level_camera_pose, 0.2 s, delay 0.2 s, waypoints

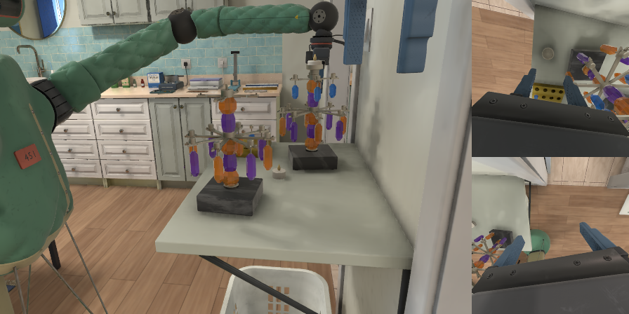R 145 20 367, 0 100 0, 9 0 -100, 110. L 255 151 1087, -3 100 -4, -21 -5 -98, 55. Base. Camera 345, -1 32 95, 100 4 0
R536505342500600500509500400110 L564538522497600496479495402055 B500500500

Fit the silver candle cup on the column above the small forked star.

L564552522498600497493497400058
